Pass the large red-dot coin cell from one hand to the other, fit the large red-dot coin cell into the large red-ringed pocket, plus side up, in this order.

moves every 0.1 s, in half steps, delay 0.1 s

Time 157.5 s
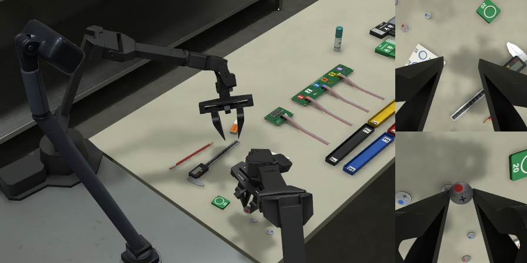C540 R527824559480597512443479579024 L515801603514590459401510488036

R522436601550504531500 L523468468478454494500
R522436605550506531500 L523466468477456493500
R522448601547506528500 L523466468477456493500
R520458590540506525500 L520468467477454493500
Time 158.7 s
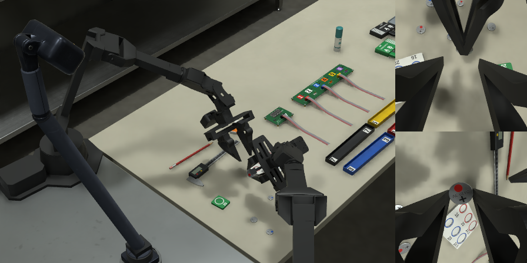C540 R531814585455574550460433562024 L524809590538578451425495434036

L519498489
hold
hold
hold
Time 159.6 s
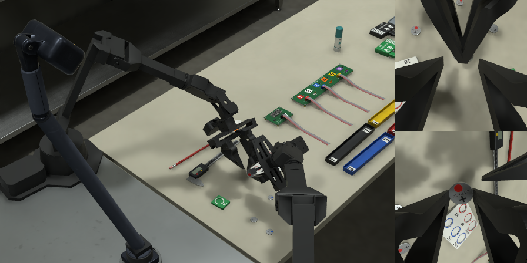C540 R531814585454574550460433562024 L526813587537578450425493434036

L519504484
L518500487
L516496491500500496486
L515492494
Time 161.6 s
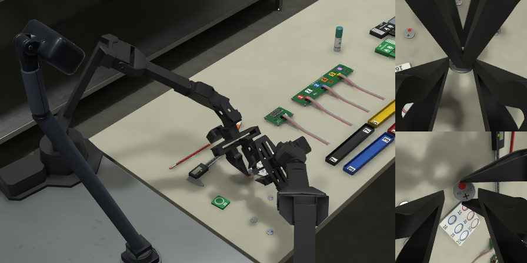C540 R534810582455574550460433563035 L528817584537578450425493434024

R557380439513500499500 L522494550
R555392436 L528496576500500496500
R547402442 L534500598
R537412453 L536504613
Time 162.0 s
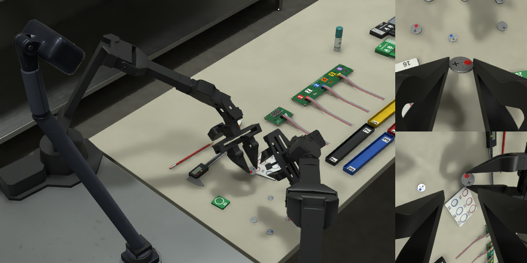C540 R541800574455573550460433562035 L529818589537578450425494434024

R525424467 L537504622501500495500
L537502627
L537502627
L536504625
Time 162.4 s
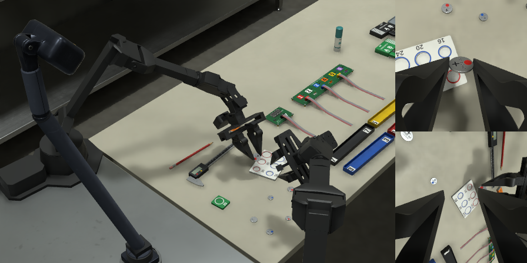C540 R546796568455573551460432562035 L534821608538578450425494435024

L536508609501500495500
L533510585
L531512554
L528510525
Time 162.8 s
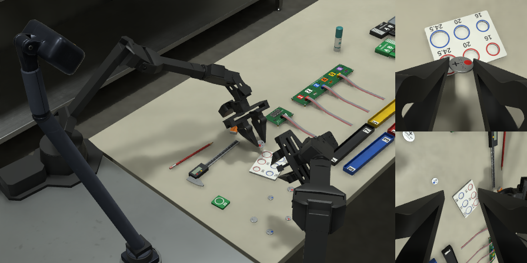C540 R546796568454573551460432562035 L538824624538578450425495434024

L525508506501500495500
L522504499
L520500495
L519496493
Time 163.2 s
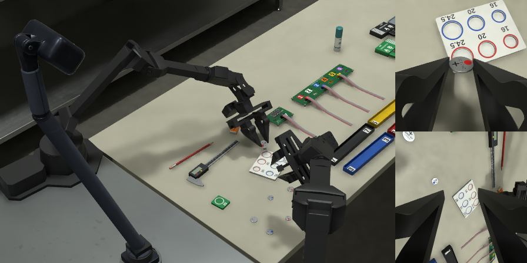C540 R546796568454573551460432562035 L540828626538578450425495434024

L516492495
hold
hold
hold
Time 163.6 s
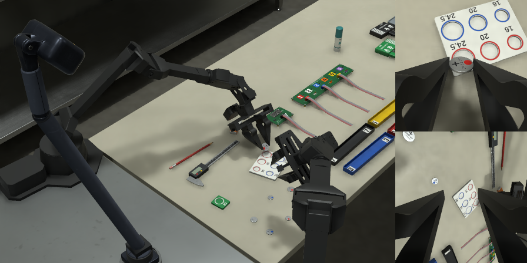C540 R546796568454573551460432562035 L541829625539578450425495434024

L514490496
L516494491
L518498487
L517498485
L518496487
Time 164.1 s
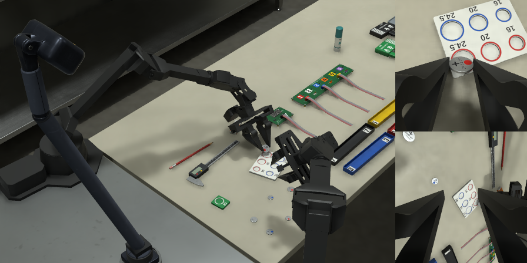C540 R546796568454573551460432562035 L541831624539578450425495434024

L517492490
L517490493
L516490495
L515488498
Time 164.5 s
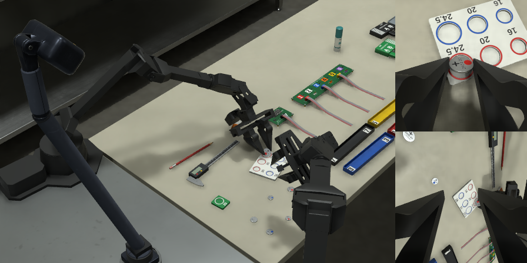C540 R546796568454573551460432562035 L542832622538578450425495434024

hold
hold
hold
L512484500500498496506
hold
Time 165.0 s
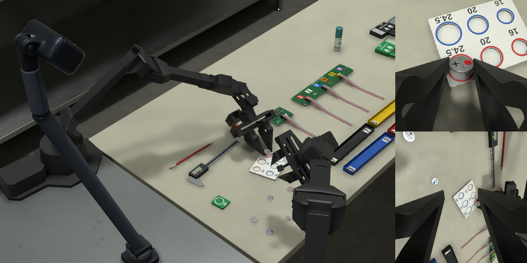C540 R546796567454573551460432562035 L542833622539578450425495434024

hold
L512484500
L509468504501500495500
L505436509502500492500
L499412519504500491506
L490392531
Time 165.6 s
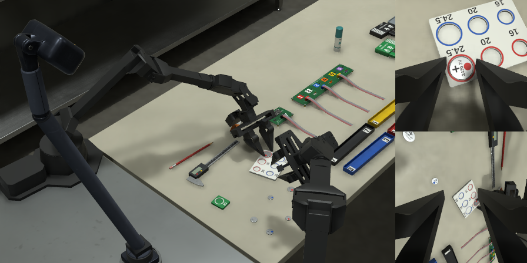C540 R546796567454573551460432562035 L542833622539578450425495434030

L485378541505500488511
L479380547
L475392545
L478402538
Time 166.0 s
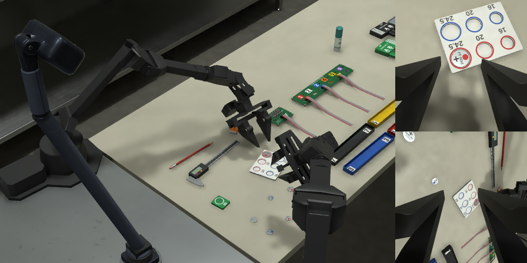C540 R546796567454573551460432562035 L539825626538578450425495434041

L486414527
L494428517
L502438511504502491503
hold
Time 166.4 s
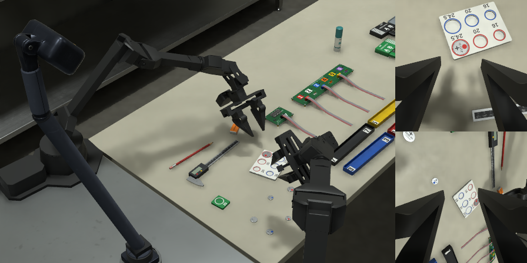C540 R546796567454573551460432562035 L535819631539578450425496434041

hold
hold
L510444506
hold
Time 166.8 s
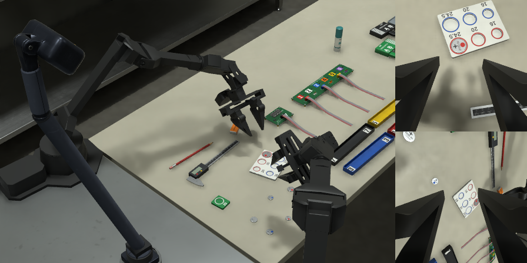C540 R546796567454573551460432562035 L534819631538578450424495435044

hold
hold
hold
hold
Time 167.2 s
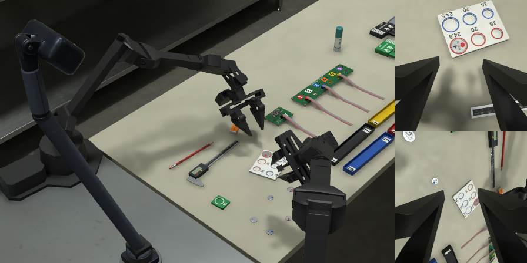C540 R546796567454573551460432562035 L534819631538578450424495435044

hold
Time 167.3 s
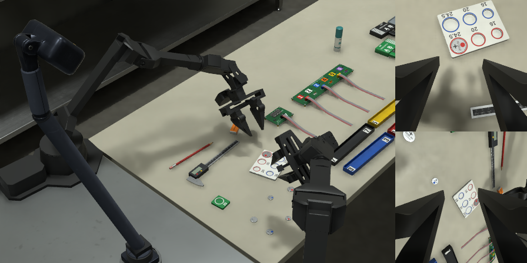C540 R546796567454573551460432562035 L534819631538578450424495435044

hold
hold
hold
hold
hold
hold
hold
hold
hold
hold
hold
hold
hold
hold
hold
hold
hold
hold
hold
hold
hold
hold
hold
hold
hold
R501448502
hold
hold
hold
hold
hold
L510446506
hold
hold
hold
hold
hold
hold
hold
hold
hold
hold
hold
hold
hold
hold
hold
hold
hold
hold
hold
hold
hold
hold
hold
hold
hold
hold
hold
hold
hold
hold
hold
hold
hold
hold
hold
hold
hold
hold
hold
R501450502
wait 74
done
